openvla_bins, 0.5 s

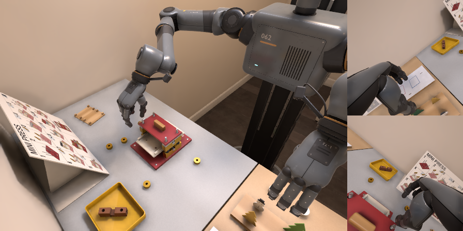R -140 10 748, 1 75 66, -69 48 -54, 28, tips 17 15 123, 26 77 125, 6 43 74, -13 40 66. L 238 148 434, 3 73 69, 71 -50 50, 58, tips 17 -9 124, 27 -84 125, 6 -84 125, -16 -84 121. Base. Camera 666, -3 -73 -68

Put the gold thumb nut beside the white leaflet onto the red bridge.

74 164 153 132 77 80 74 128 128 128 128 128 128 128 128 129 128 128 128 128 128 128 128 128 128 154 128 128 128 128 128 128 128 128 128 128 128 128 128 128 128
